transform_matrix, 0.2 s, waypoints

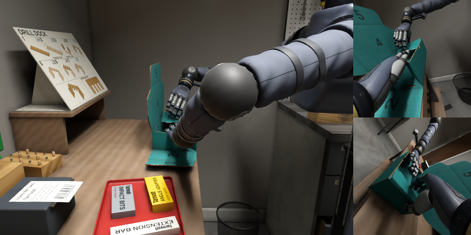R 542 -196 54, 34 25 -91, -17 96 21, 51, tips 15 14 124, 21 80 125, 4 81 125, -13 79 122, -27 80 109. L 467 -23 -14, -2 -53 -85, -41 78 -47, 27, tips 49 -107 74, 26 -143 97, 4 -153 102, -18 -145 97, -40 -122 85. Base. Camera 333 835 339, 19 -94 -27, -98 -20 0
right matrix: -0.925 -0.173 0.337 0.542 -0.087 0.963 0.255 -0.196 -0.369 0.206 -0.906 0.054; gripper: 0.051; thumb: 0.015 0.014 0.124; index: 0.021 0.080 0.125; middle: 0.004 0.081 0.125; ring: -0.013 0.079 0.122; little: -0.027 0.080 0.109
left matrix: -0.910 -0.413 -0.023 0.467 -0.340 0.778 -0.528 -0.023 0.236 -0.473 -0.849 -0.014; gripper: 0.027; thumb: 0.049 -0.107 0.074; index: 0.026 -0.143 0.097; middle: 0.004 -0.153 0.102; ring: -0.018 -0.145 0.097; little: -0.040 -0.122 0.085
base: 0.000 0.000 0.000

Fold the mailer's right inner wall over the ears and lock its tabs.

right matrix: -0.891 -0.136 0.433 0.545 -0.084 0.987 0.139 -0.196 -0.446 0.087 -0.891 0.042; gripper: 0.032; thumb: 0.015 0.021 0.124; index: 0.021 0.076 0.125; middle: 0.004 0.079 0.125; ring: -0.013 0.075 0.122; little: -0.027 0.077 0.109
left matrix: -0.909 -0.416 -0.029 0.465 -0.341 0.780 -0.525 -0.020 0.241 -0.467 -0.851 -0.034; gripper: 0.030; thumb: 0.051 -0.104 0.078; index: 0.027 -0.143 0.098; little: -0.040 -0.123 0.086
